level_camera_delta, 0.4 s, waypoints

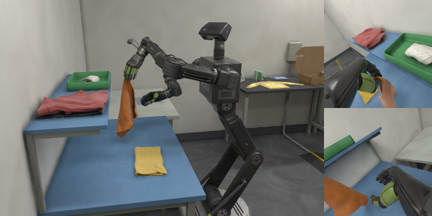R -117 545 1768, -66 38 -64, -70 0 72, 46, tips 15 16 124, 21 77 125, 4 77 125, -12 79 122, -28 80 109. L -204 338 1609, -36 93 13, 34 0 94, 0, tips 14 -43 122, 21 -57 124, 4 -57 124, -13 -55 122, -28 -56 109. Base. Camera 1574, 0 31 95, 100 1 0

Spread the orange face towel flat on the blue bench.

R500500500t500500500m500500500r500501500l500501500 L500500500t502495498i500505498m500501500r500500500l500499500 B500500500
